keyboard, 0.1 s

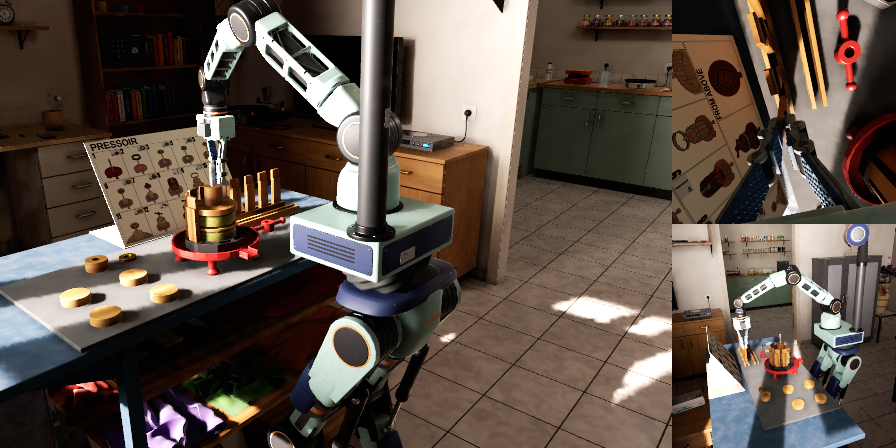R -330 413 1564, 0 100 0, 77 0 -64, 7. Base. Camera 1363, 0 33 94, 100 -1 0

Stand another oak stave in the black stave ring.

> d5 r12 s11 q5 x7
